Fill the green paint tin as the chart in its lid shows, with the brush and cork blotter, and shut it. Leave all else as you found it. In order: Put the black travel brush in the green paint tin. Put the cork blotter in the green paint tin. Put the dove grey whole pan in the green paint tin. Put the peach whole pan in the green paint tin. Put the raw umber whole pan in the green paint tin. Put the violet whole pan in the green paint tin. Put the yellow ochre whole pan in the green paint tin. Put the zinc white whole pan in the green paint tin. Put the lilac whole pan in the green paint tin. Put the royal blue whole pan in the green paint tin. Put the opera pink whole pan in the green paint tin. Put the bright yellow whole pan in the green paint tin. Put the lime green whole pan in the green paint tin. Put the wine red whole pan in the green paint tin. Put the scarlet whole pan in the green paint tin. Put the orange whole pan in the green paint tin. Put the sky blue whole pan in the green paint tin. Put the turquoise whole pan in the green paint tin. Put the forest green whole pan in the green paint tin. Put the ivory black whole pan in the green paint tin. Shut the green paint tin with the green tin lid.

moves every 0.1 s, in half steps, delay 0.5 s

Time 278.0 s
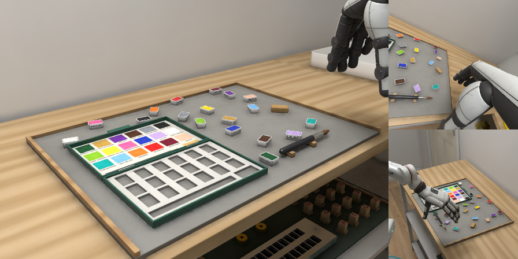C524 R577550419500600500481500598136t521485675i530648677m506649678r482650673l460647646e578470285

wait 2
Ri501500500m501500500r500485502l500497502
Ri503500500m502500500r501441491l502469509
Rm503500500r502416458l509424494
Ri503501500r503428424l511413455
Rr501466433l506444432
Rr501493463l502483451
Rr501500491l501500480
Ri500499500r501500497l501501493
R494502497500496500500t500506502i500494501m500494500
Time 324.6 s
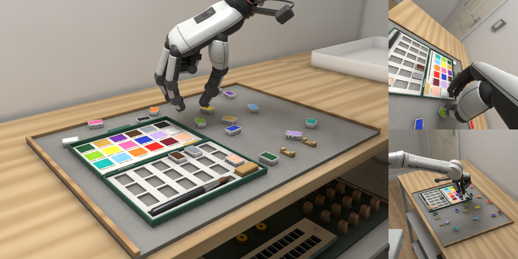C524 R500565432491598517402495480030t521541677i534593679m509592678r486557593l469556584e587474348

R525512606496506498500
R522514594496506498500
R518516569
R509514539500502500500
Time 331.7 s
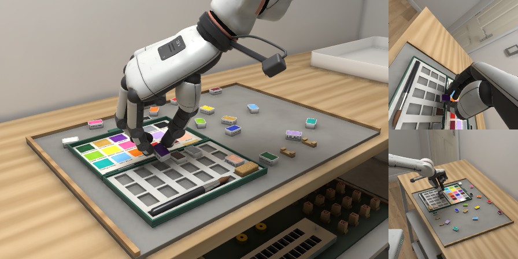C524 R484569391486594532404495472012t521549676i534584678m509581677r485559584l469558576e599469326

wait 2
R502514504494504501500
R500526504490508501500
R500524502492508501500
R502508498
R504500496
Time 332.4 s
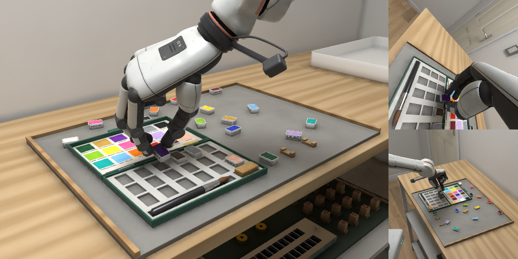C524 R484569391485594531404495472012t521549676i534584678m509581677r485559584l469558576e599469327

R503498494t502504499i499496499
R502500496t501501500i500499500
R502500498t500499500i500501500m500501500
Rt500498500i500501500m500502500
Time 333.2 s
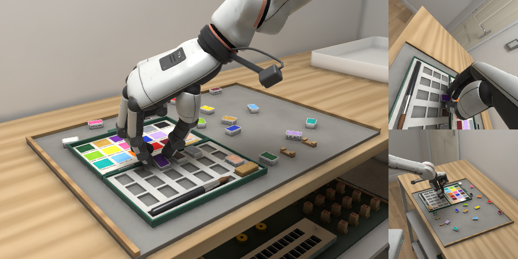C524 R484574391486595527403493476013t521548677i534584679m509581677r485559584l469558576e597470328

Rt501497500
R502492500
R502486500t501497500
R500478500m500501500r500500501
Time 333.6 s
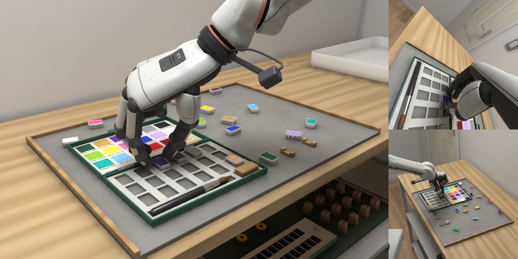C524 R484574390486595527403493476018t520546676i534587679m509584677r485559584l469558576e597470328

R500474500t500501500m500502500r500498504l501498503
R502480500i500500499r501497505l501498505
Rt500502500r500497505l501498505
Rm500501501r500500503l501498504
Rr500500503l500500503
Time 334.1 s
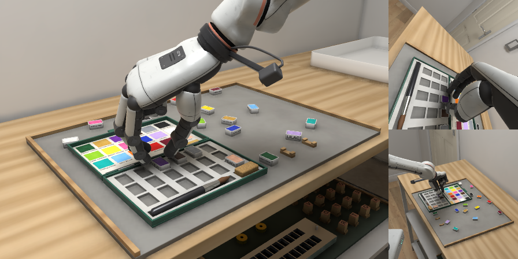C524 R484573390486595527403493476021t521544676i534588679m509585677r485559584l469558576e597470328

R502496502t500497500i500503500m500504500l500500503
R509488513498496500500m500503500r500501502
R519478528496492498500r500501502
R537478559492486495500
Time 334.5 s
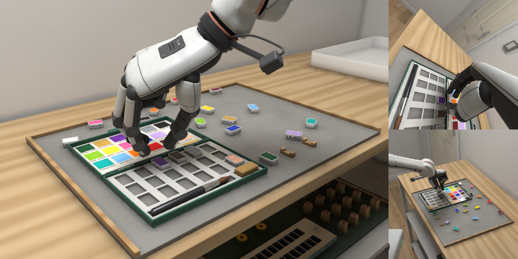C524 R484570390486595527403493476021t521545676i534588678m509587677r486556589l470556581e598469327

R552482588485478493500
R564490609483474491500
R568498616483472489500
R568504616485472487500
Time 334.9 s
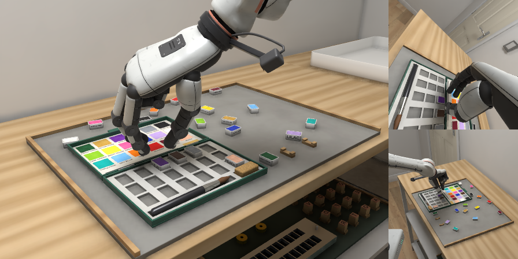C524 R484569391486595526403493475025t521543676i534590678m509590678r486556592l469556584e598469327

R569510618485472485500
R566516611487474485500
R559522601489476485500
R545524574493482489500
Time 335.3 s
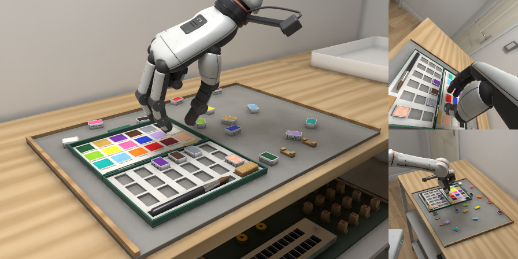C524 R494565407487598516408494461027t521542676i534591678m509590678r486557594l470556585e592471337

R528524542495490492500
R514512517
hold
R502498500502500498500
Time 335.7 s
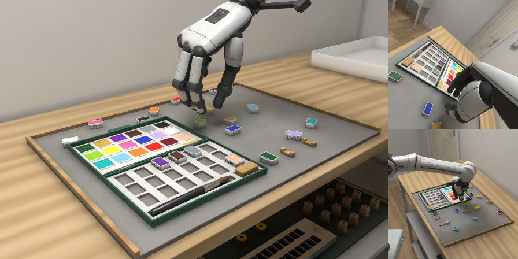C524 R509567431492600504418496443027t521542676i534591678m509590678r486557594l470556585e583480362

hold
hold
R502516498
R502532498t500502500i500498500m500498500
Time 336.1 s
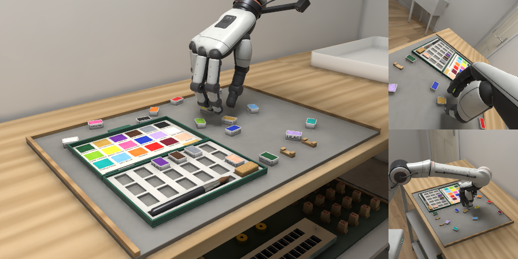C524 R515571441497600498423497436027t521542676i534591678m509590678r486557594l470556585e580488375

R502532498i500499500m500499500r500500499l501500499
R502518498t500505499i499498499m500498499r500500496l501500496
R502508498t500499500i499500500m500499500r499500500l501500500
Rt500503500i500499500m500498500r500500499l500500499
